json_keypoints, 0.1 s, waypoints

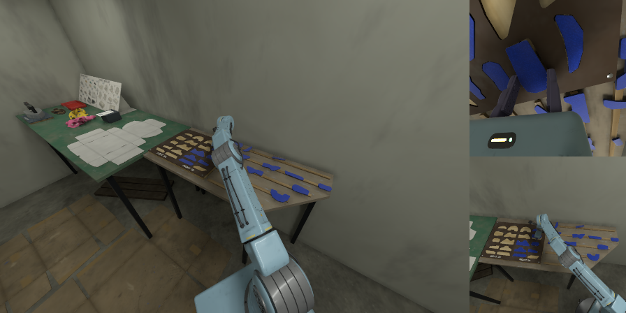R 794 -139 44, 23 9 -97, 41 -91 2, 45. Head -26 38. Camera 17 147 619, 71 -35 -62, -44 -90 0
{"arm": {"points": [766.1, -149.6, 159.8, 780.8, -109.4, 43.1, 807.5, -168.7, 44.1]}, "head": [-0.456, 0.663]}

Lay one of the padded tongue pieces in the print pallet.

{"arm": {"points": [766.0, -149.4, 156.6, 781.3, -110.1, 39.9, 807.1, -167.4, 40.9]}}
